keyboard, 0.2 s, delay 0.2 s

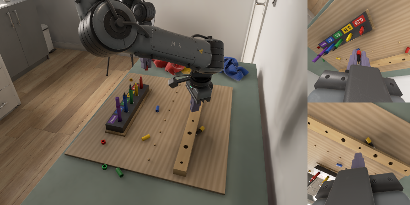R 141 519 680, -1 98 19, 30 19 -94, 0. L -38 453 891, 1 98 -21, 85 10 52, 14. Base. Camera 1426, -1 59 81, 100 1 0

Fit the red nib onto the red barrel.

R> d10 f9 s5 k3 q11 l1 L> a10 f8 w8 i4 q13 j1 x13
